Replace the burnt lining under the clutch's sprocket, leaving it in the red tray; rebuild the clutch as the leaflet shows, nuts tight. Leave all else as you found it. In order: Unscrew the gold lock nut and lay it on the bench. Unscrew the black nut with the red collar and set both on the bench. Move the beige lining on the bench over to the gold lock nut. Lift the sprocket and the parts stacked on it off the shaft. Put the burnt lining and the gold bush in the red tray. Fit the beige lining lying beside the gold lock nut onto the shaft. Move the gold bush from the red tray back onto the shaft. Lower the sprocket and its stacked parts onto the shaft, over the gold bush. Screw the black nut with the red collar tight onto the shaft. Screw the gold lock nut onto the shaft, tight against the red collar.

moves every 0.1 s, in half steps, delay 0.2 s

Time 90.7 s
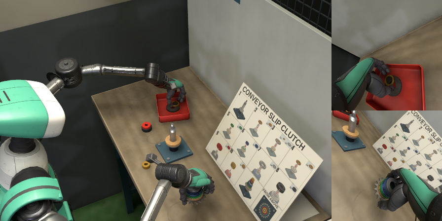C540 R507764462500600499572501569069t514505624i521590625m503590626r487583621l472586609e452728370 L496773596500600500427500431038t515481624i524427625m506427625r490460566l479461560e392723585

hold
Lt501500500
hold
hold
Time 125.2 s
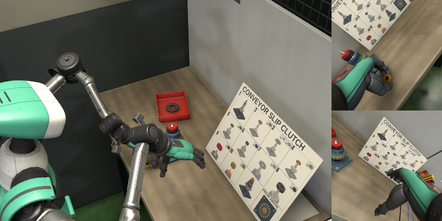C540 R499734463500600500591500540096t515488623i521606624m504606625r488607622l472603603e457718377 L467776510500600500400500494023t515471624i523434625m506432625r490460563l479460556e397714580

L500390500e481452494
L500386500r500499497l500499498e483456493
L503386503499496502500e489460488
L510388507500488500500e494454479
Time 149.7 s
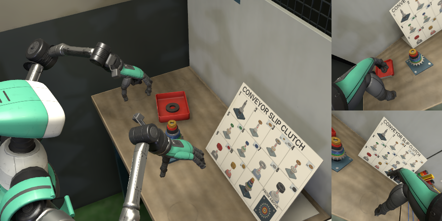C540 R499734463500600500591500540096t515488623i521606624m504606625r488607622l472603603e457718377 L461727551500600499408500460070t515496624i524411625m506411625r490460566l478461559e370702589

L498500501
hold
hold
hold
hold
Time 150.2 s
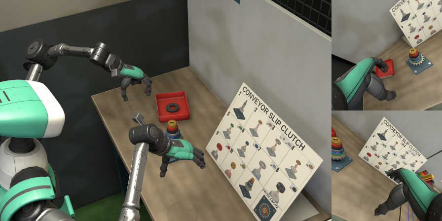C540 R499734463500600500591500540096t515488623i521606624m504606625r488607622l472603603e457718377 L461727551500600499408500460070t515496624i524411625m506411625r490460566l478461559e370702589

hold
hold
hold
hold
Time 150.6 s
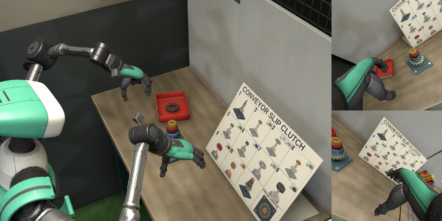C540 R499734463500600500591500540096t515488623i521606624m504606625r488607622l472603603e457718377 L461727551500600499408500460070t515496624i524411625m506411625r490460566l478461559e370702589

hold
hold
hold
hold
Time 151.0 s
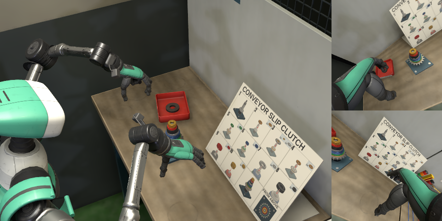C540 R499734463500600500591500540096t515488623i521606624m504606625r488607622l472603603e457718377 L461727551500600499408500460070t515496624i524411625m506411625r490460566l478461559e370702589

done
